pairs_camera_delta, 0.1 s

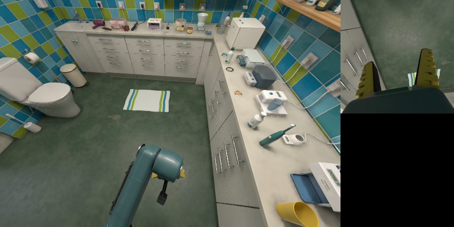R -8 270 505, -2 56 83, -100 0 -3, 92. Base. Head 64 54. Camera 1494, 0 -59 -81

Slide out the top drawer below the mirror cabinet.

position x=+0 y=+13 z=+18 | base forward=+0 left=+0 turn_left=+0.0
